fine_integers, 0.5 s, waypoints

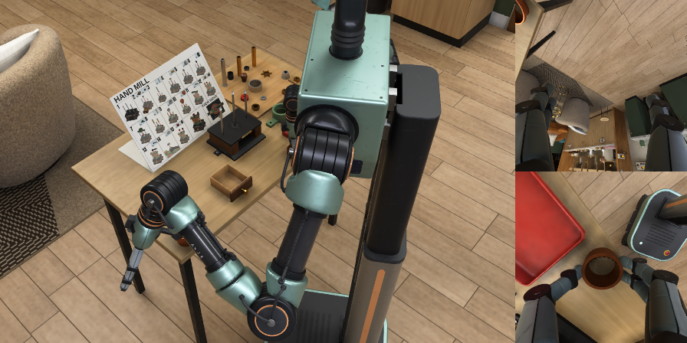R 195 -437 25, -3 0 -100, -39 92 2, 47, tips 0 -32 145, 12 32 147, -12 32 147. L 469 332 395, 44 8 -89, -18 98 0, 126, tips 0 75 145, 12 -74 147, -12 -74 147. Base. Camera 50 945 1382, 14 -67 -73, -98 -18 -2
19535,-43654,2533,6147,-30509,-160,4692,0,-3185,14520,1152,3243,14665,-1151,3192,14659,46869,33232,39509,-2361,26658,619,12610,0,7513,14545,1151,-7408,14653,-1152,-7408,14653,0,0,0

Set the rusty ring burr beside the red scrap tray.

19494,-43691,2759,6170,-30522,-132,6034,0,-4050,14543,1151,4000,14676,-1152,3938,14661,46870,33240,39502,-2361,26657,618,12610,0,7515,14544,1151,-7410,14652,-1152,-7410,14652,-1,0,-2
